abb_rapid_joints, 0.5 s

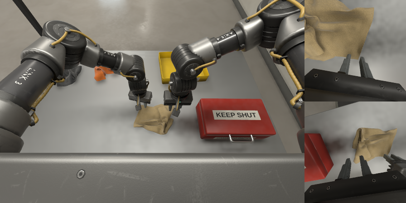R joints 92 11 -118 116 -64 -11 12, 404 -103 142, 1 0 -100, -1 100 0, 27. L joints 81 2 -125 84 -52 -5 -22, 478 56 34, 0 -4 -100, 25 97 -4, 27. Torso joints 849. Base. Head 0 61. Camera 116 0 727, 48 0 -87, 0 -100 0
T_ROB_R: MoveAbsJ [91.8,11.3,-117.8,116.2,-64.3,-10.5,11.8], vmax, fine, tool0;
T_ROB_R: g_MoveTo 27.2;
T_ROB_L: MoveAbsJ [81.3,2.4,-125.3,83.9,-51.7,-4.6,-21.8], vmax, fine, tool0;
T_ROB_L: g_MoveTo 27.0;
Set_torso [848.8];
Set_base [0.0,0.0,0.0];
Set_head [0.1,61.0];

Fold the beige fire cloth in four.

T_ROB_R: MoveAbsJ [92.0,11.3,-117.7,116.4,-64.4,-10.4,12.0], vmax, fine, tool0;
T_ROB_L: MoveAbsJ [78.0,3.2,-123.1,80.9,-52.4,-6.2,-25.3], vmax, fine, tool0;
Set_torso [847.5];
Set_base [-0.1,0.0,0.0];
